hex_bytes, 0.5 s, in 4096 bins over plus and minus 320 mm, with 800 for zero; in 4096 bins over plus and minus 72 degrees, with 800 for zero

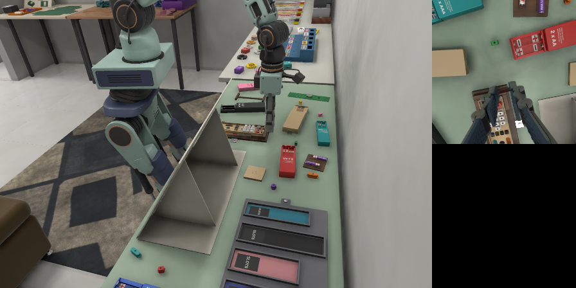R 144 516 863, 0 100 -1, -22 -1 -97, 22. Base. Camera 588, -3 56 83, 100 6 0

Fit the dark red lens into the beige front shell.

77D72A8398027F6841E06800800800
